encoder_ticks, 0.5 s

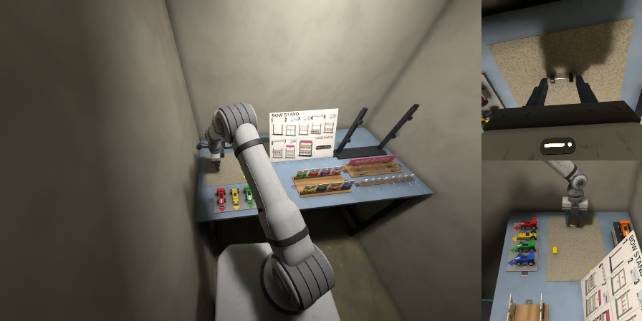R joints -23 54 82 0 44 -67, 633 248 837, -1 0 -100, 100 0 -1, 51. Torso joints 532. Base. Head -3 48. Camera 2 146 1563, 67 -3 -74, -5 -100 0
1782,2668,2985,2049,2548,1289,51,532,0,0,2048,2014,2590

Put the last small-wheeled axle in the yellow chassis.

1782,2690,2978,2049,2532,1289,33,532,0,0,2048,2014,2590
